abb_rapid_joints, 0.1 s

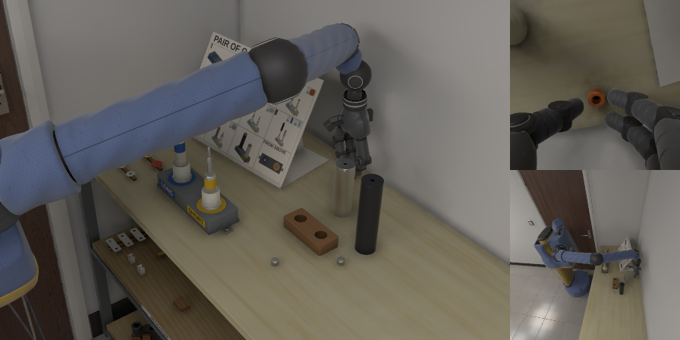R joints 108 22 -127 65 -67 24 61, 1000 -259 49, 6 -1 -100, 30 95 1, 27, tips 0 -25 177, 15 25 178, -15 24 178. Torso joints 551. Base. Camera -179 -1323 1114, 51 64 -57, 78 -62 0
MoveAbsJ [107.8,21.9,-126.9,64.7,-67.0,24.3,60.9], vmax, fine, tool0;
g_MoveTo 27.2;
Set_thumb [0.0,-25.5,176.5];
Set_index [15.2,24.5,178.1];
Set_middle [-15.2,23.9,178.0];
Set_torso [550.8];
Set_base [0.0,0.0,0.0];

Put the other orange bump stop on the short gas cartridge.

MoveAbsJ [107.5,22.0,-126.8,64.8,-66.8,24.0,61.1], vmax, fine, tool0;
g_MoveTo 27.9;
Set_thumb [0.0,-25.6,176.5];
Set_index [15.2,24.7,178.0];
Set_middle [-15.2,24.6,178.0];
